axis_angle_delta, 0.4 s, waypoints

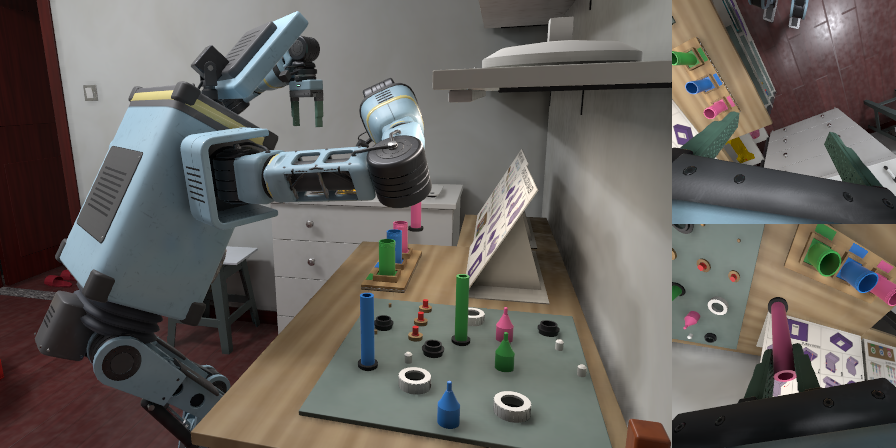R 465 -353 278, 38 -14 -92, 34 94 0, 23. L 484 119 403, 0 0 -100, 0 100 0, 110. Base. Camera -384 -1179 476, 58 78 -24, 80 -60 -3

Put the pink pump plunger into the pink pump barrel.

right position: 9.1 12.0 -0.6; rotation: 0.04 -0.07 1.00 6.2; gripper: 0.0
left position: 0.0 0.0 0.0; rotation: -0.67 0.68 0.30 0.1
base: 0.0 0.0 0.0
